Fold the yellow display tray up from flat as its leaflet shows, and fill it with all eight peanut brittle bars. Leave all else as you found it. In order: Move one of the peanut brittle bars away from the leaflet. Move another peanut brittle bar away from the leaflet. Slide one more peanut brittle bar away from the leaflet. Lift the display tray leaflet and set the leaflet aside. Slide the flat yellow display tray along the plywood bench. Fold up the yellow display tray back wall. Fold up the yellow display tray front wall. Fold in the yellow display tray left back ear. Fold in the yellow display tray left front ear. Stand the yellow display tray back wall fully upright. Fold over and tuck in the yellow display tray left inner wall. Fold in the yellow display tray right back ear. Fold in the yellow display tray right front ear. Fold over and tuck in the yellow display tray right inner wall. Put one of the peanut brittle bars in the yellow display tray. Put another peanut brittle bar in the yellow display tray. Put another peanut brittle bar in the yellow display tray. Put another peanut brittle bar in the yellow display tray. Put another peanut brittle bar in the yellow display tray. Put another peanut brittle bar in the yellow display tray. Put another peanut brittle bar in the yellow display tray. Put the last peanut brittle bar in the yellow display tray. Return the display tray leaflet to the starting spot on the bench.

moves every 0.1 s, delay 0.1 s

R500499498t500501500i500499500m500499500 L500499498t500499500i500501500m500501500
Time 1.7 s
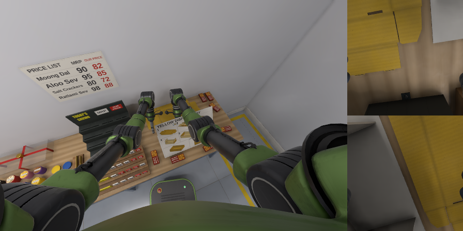C558 R507719374500600500487500599126t500425646i512574647m488574647e532634314 L461719368500600500513500401126t500575645i512426647m488426647e451634304

Rt500503501i500498501m500498501 L499498502504504497500t500491500i500509500m500509500
Rt500514504i500489503m500489503 L498496508510511492500t500488500i500512500m500512500
R496494505505501501500t500504501i500497501m500497501 L496493515516521488500t500489500i500511500m500511500
R489485515513503502500t500514504i500490503m500490503 L496489521521530486500t500496501i500503501m500503501
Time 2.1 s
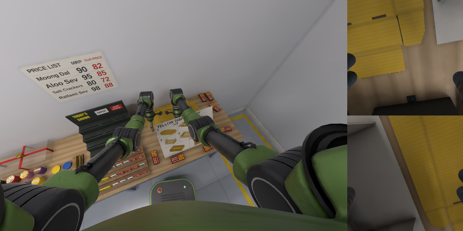C558 R506719374500600500487500599118t500433648i512568649m488568649e532634314 L460719370505600506506505400111t500565646i512436647m488436647e450636302

R481471525523502504500t500495498i500504498m500504498 L496484523524536489500t500484502i500511502m500511502
R474455533532499505500t500504501i500497501m500497501 L497479523524540494500t500496500i500503500m500503500
R472441531537493505500t500513502i500490502m500490502 L499476522523543500500t500486501i500511501m500511501
R473430525539486504500t500494497i500504498m500504498 L501473521521544506500t500505498i500496498m500496498
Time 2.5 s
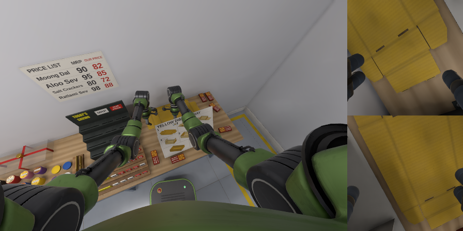C558 R501711382496598521489479597116t500434648i512567649m488567649e533640307 L460715377522595524474529408093t500555647i512444648m488444648e448642294

R478424512539479501500t500498499i500501499m500501499 L502472520519545510500t500507499
R483421500538473497500t500488496i500508497m500508497 L503470517518544513500t500509498
R489423483535469491500 L503469515516544515500
R495427468532467486500t500494498 L503467511515544517500i500499500m500499500
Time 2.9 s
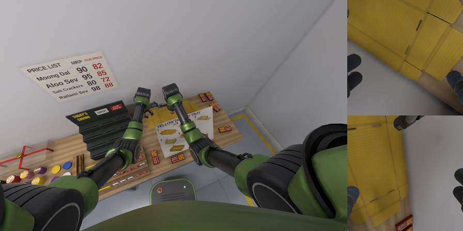C558 R492684389483577562468436570117t500433647i512567648m488567648e534649293 L460704386529590532427542447102t500560646i512441646m488441646e449644291

R502437452528466481500i500502499m500502499 L502465507514544518500
R509450439523465477500 L501464502514543519500
R515469428517466474500 L499462491516543516500
R519489422510468472500 L496461477519542513500
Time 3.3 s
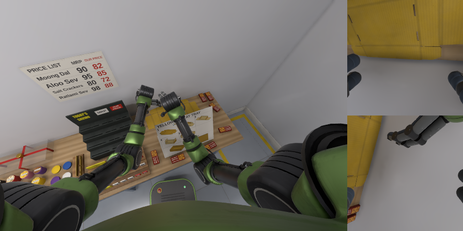C558 R492665376471561574438429534124t500429646i512570647m488570647e540656276 L461694389527590533406532491103t500561645i512440646m488440646e451647286

R520510422503471473500 L492463457520536504500
R519527425496474474500 L490467438520528494500
R516542431490477476500 L488471424518518486500
R513553437486479478500 L487475417515509481500
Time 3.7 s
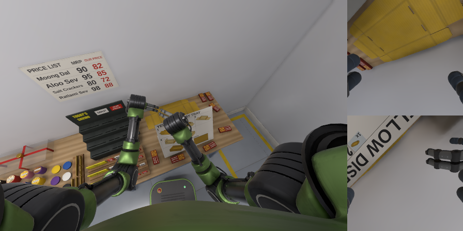C558 R498665351465565567413450504124t500429646i512570647m488570647e551660256 L459682378535585539409521537103t500561645i512440647m488440647e447656267

R512560443483481480500 L484481416512501482500
R511565447481482480500 L481487416508495485500
R511567451479483480500 L474498420503491493500
R511569453477484480500 L465509426499489503500
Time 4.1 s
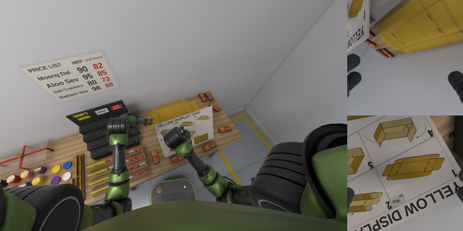C558 R503687330472586543404475487124t500429646i512570647m488570647e561660247 L453675348553569549416532545103t500561645i512440647m488440647e445660236

R512569454476484479500 L456521435495488514500
R512569455474483478500 L449529443492489522500
R511566462477485480500 L450531453490491526500
R509562471482489485500 L455529463491493525500
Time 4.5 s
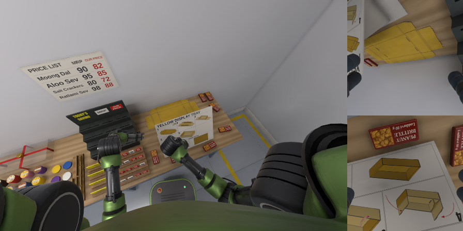C558 R506711314489598514404493473124t500429646i512570647m488570647e563660247 L438682327535578551407520532103t500561645i512440647m488440647e450656212

R506557482489493490500 L467521475493495519500
R503552491494497495500 L481512486
R502539496 L492505494498499505500
R501522499
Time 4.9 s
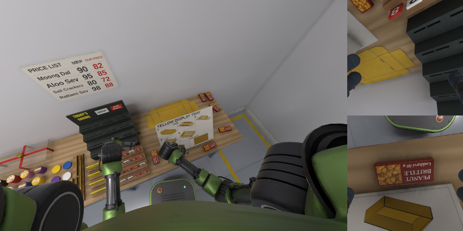C558 R509730308500600500406500466124t500429646i512570647m488570647e560660250 L427689319516587547404503527103t500561645i512440647m488440647e452653205

hold
hold
hold
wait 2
R501516502500499500500t500504500i500495500m500495500
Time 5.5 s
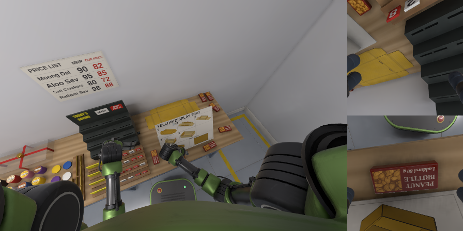C558 R509734308500600500406500466124t500429646i512570647m488570647e559660250 L427689319515587546404503527103t500561645i512440647m488440647e452653204

R501531504500498500500
R501536504t500504500i500495500m500495500
R500529502500498501500t500504500i500496500m500496500
R500518501t500504500i500496500m500496500
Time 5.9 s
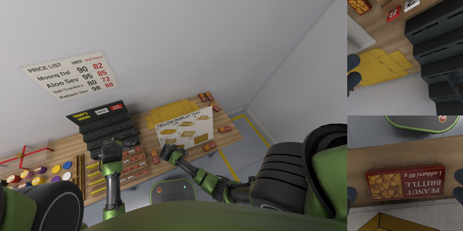C558 R509741309500600500406500465115t500433646i512565647m488565647e557660252 L427689319515587546404503527103t500561645i512440647m488440647e452653204

Rt500504500i500496500m500496500
Rt500504500i500496500m500496500
Rt500504500i500496500m500496500
Rt500504500i500495500m500495500
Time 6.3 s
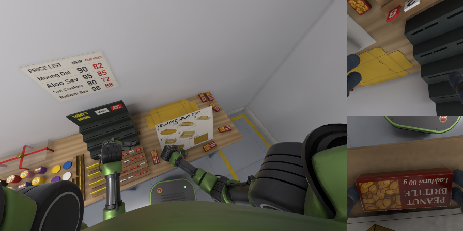C558 R509746309500600500407500464106t500438646i512560647m488560647e556660252 L427689319515587546404503527103t500561645i512440647m488440647e452653204

Rt500501500i500499500m500499500
Rt500507501i500495501m500495501
Rt500513501i500491501m500491501
Rt500515501i500489501m500489501
R500497499t500515501i500487501m500488501
R500484499m500487501
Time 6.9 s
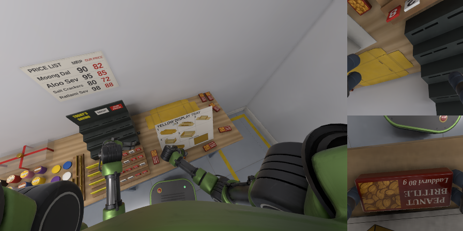C558 R509746309499600500407499464100t500441646i512558647m488558647e556660252 L427689319515587546404503527103t500561645i512440647m488440647e452653204

R502470500
R512460504
R527458510
R548469517
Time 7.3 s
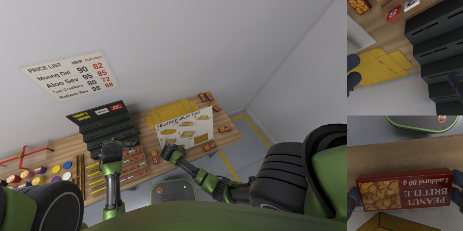C558 R510738310499600500407499464100t500441646i512558647m488558647e559660251 L427689319515587546404503527103t500561645i512440647m488440647e452653204

R567482524
R579493528
R584498530
R585499530
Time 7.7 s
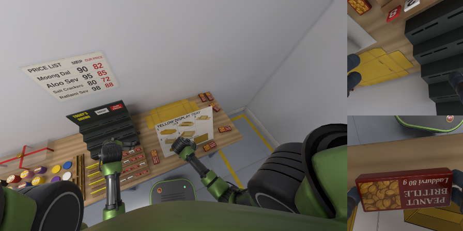C558 R529730317499600499407498464100t500441646i512558647m488558647e563659242 L427689319515587546404503527103t500561645i512440647m488440647e452653204

R585500531
R585500531501499498500
R585500531
R586500531
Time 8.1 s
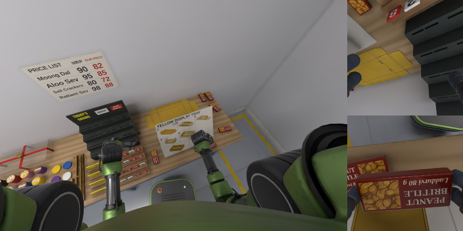C558 R556730328498600499407498464100t500441646i512558647m488558647e557659239 L427689319515587546404503527103t500561645i512440647m488440647e451653205

R586500531
R586500531
R587500532
R587500532
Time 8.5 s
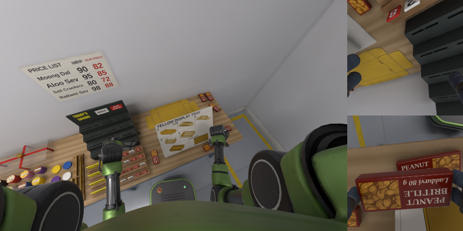C558 R584731338499600499407499463100t500441646i512558647m488558647e553660248 L427689319515587546404503527103t500561645i512440647m488440647e452653204

R586500532
R582502530501499499500
R574505527
R554516520
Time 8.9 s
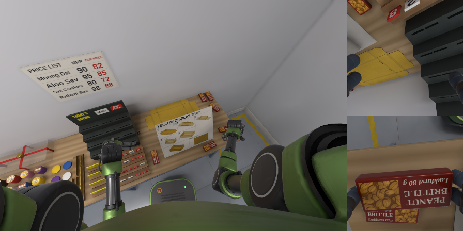C558 R612731348499600499407499463100t500441646i512558647m488558647e560659265 L427689319515587546404503527103t500561645i512440647m488440647e451653204

R533524512
R514521505
R505512502
hold
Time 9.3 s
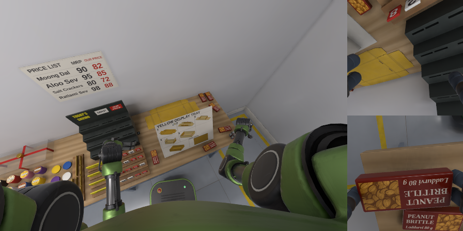C558 R626737353499600499407499462100t500441646i512558647m488558647e567656276 L427689318515587546404503527103t500561645i512440647m488440647e451653204

hold
R499499499
hold
R498504500
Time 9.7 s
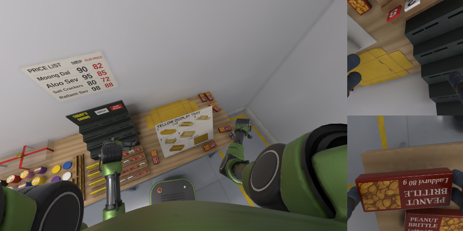C558 R627739354500600500407500462100t500441646i512558647m488558647e568656277 L427689319515587546404503527103t500561645i512440647m488440647e451653204

R498512501
R497518502
R498519501
R498514500
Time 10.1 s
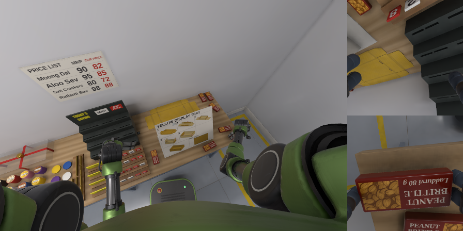C558 R626743355500600500407500462100t500441646i512558647m488558647e569656278 L427689319515587546404503527103t500561645i512440647m488440647e451653204

R498508499
hold
hold
hold
hold
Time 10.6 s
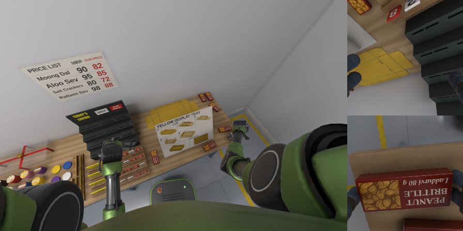C558 R626746355500600500407500462100t500441645i512558647m488558647e570655280 L427689319515587546404503527103t500561645i512440647m488440647e451653204

hold
R500500499t500507501i500494501m500494501
R500501499t500499500i500500501m500500501
Rt500499500i500502500m500502500
R500498499t500497500i500502500m500502500
R500484499t500497500i500503500m500503500
R498469498t500492500i500507500m500507500
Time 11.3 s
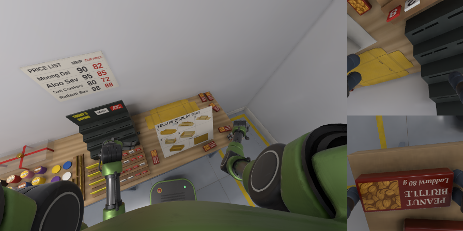C558 R626746355500600500407499462105t500438645i512561647m488560647e570655280 L427689319515587546404503527103t500561645i512440647m488440647e451653204

R486459493t500491500i500509500m500509500
R470460486500499500500
R449471477500498500500
R433484470500497500500
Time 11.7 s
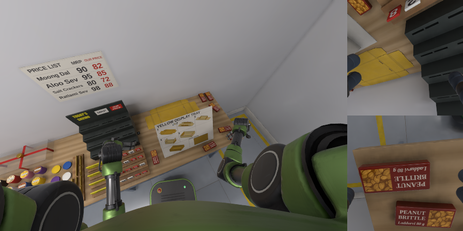C558 R621734352500600500408500462124t500429645i512570647m488570647e565657273 L427689318515587546404503526103t500561645i512440647m488440647e451653204

R422493465500496500500
R418497463500496500500
R417498463500496501500
R420500464500496501500
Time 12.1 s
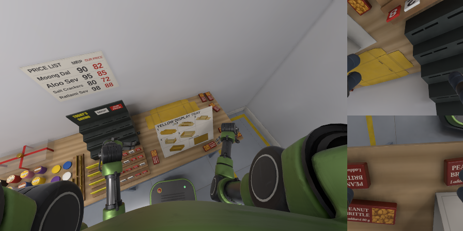C558 R599731343501600500409501458125t500428645i512570647m488570647e555660255 L427689319515587546404503526103t500561645i512440647m488440647e451653204

R433505469
R449510476500498501500
R470510486
R486507493
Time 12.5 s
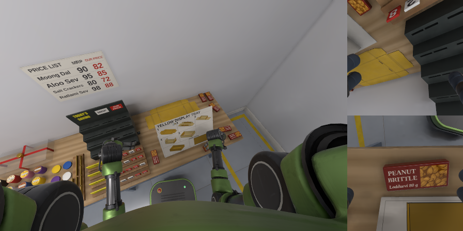C558 R575733333501600500411501455125t500428645i512570647m488570647e553659241 L427689319515587546404503526103t500561645i512440647m488440647e452653205

R495503497
hold
hold
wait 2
R498516502500499500500t500505500i500496500m500496500
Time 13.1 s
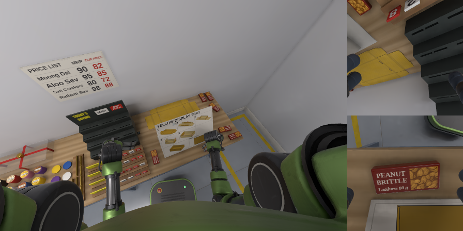C558 R572734331500600500411500455125t500428645i512570647m488570647e554659239 L427689319515587546404503527103t500561645i512440647m488440647e451653204

R496530504i500495500m500495500
R496535503t500505500i500495500
R497529502t500505500i500496500m500496500
R499517500t500505500i500496500m500496500
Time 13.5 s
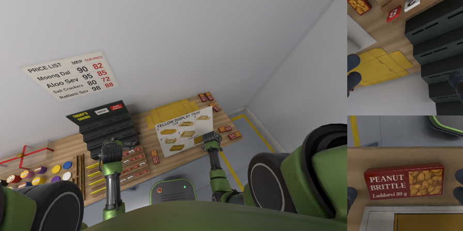C558 R571740332500600500411500454116t500433645i512566647m488566647e554659242 L427689319515587546404503527103t500561645i512440647m488440647e451653205

R500509499t500505500i500496500m500496500
Rt500505500i500496500m500496500
Rt500505500i500496500m500496500
Rt500501500i500500499m500496500
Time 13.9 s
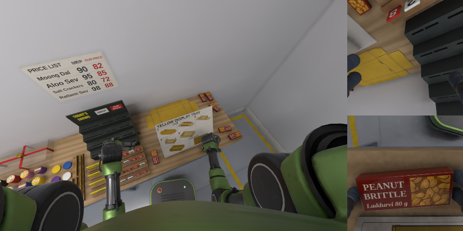C558 R571746332500600500411500454104t500440645i512561647m488561647e554660243 L427689319515587546404503527103t500561645i512440647m488440647e451653204

Rt500504501i500498501m500498501
Rt500509501i500493501m500494501
Rt500515502i500489502m500490502
Ri500488501m500489501
R500497499t500515501i500487501m500488501
R500486499
R500472500
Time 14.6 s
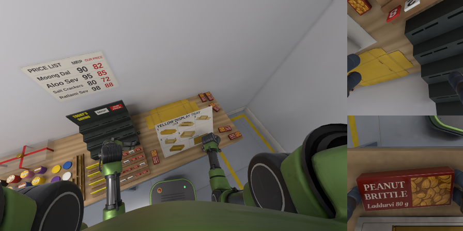C558 R571746332500600500411500454100t500442646i512559647m488559647e554660243 L427689319515587546404503527103t500561645i512440647m488440647e451653204

R500459501500501500500
R501452502499504500500
R504447506499512500500
R507445510500520500500
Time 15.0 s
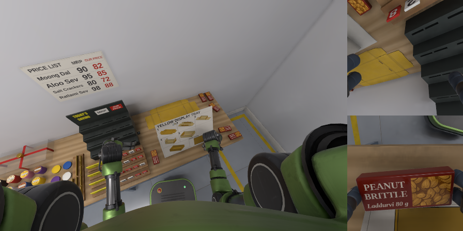C558 R571735333500600500411500455100t500443646i512559647m488559647e554659241 L427689319515587546404503527103t500561645i512440647m488440647e451653204

R509449513500525500500
R509456513500526500500
R507471509499519500500
hold
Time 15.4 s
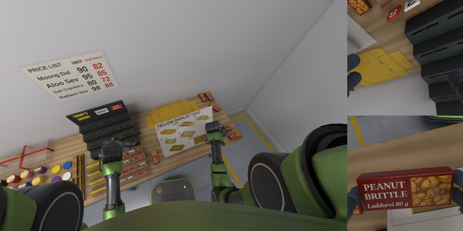C558 R574718336500600500402500479100t500443646i512559647m488559647e554660246 L427689319515587546404503527103t500561645i512440647m488440647e451653204

hold
R500498499
hold
hold
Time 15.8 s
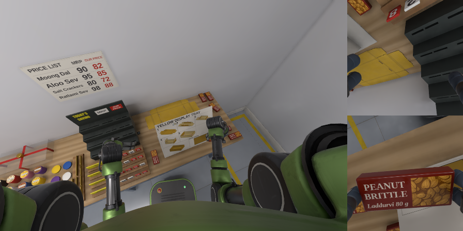C558 R575714338500600499401500488100t500443646i512559647m488559647e554660249 L427689319515587546404503527103t500561645i512440647m488440647e451653204

hold
hold
B500494503
B499484508
B498473515
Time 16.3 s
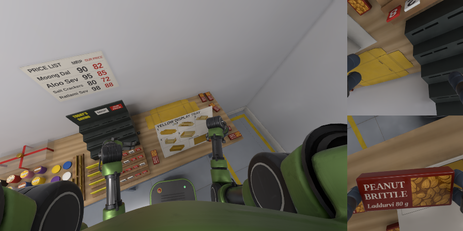C558 R575714338500600499401500488100t500443646i512559647m488559647e555660250 L427689319515587546404503527103t500561645i512440647m488440647e452653204

L505498499500500501500 B497463520
B497453524
B496446527
R502500500 B496442530
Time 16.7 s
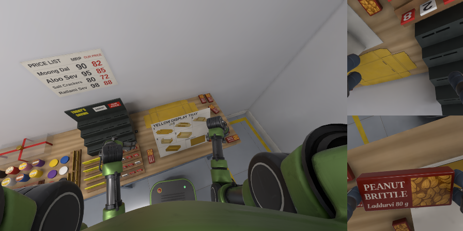C558 R576714338500600499401500488100t500443646i512559647m488559647e556660250 L428689319515587546404503527103t500561645i512440647m488440647e453653204

B496440532
L499500500 B497439533
B497441531
B497445529
